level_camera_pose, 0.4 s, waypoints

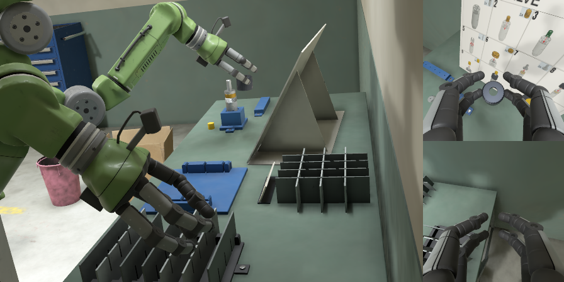R -58 301 572, 71 71 -2, -2 0 -100, 17, tips 18 -16 146, 18 17 146, -18 17 146, -18 -17 146. L 58 286 1376, 72 67 16, 23 -1 -97, 32, tips 18 24 147, 18 -24 147, -18 -27 147, -18 26 147. Base. Camera 469, -4 32 95, 99 12 0
R486575393571571498498500400017t500500500i500500500m500500500r500500500 L514572594572567516523499403032t500500500i500500500m500500500r500500500 B500500500

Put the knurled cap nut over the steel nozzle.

L514569618571567522530500404032t500501500m500522493r500479493
